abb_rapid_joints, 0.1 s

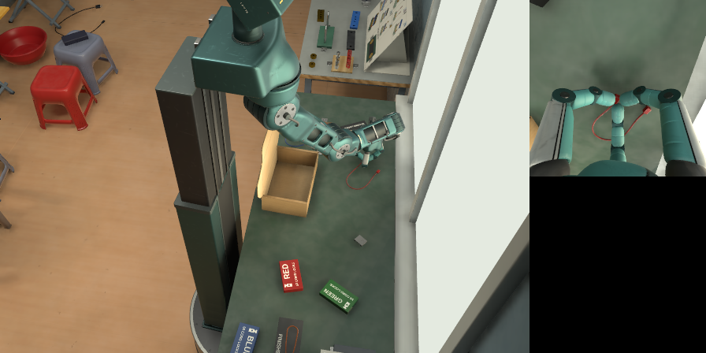R joints -50 33 49 39 -91 75, 320 395 813, 0 1 -100, 88 -47 0, 8, tips 0 -13 136, 11 6 136, -10 6 136. Torso joints 749. Base. Camera 311 -868 2180, -18 62 -76, 97 26 -2
MoveAbsJ [-49.9,33.0,48.8,39.2,-91.0,75.4], vmax, fine, tool0;
g_MoveTo 8.3;
Set_thumb [0.0,-13.3,135.9];
Set_index [10.7,6.2,136.0];
Set_middle [-10.1,5.9,136.1];
Set_torso [748.9];
Set_base [0.0,0.0,0.0];

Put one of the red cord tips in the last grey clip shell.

MoveAbsJ [-52.0,29.5,60.0,41.6,-91.6,83.9], vmax, fine, tool0;
g_MoveTo 0.0;
Set_thumb [0.0,-10.3,134.0];
Set_index [7.7,3.9,133.6];
Set_middle [-6.4,3.8,133.5];
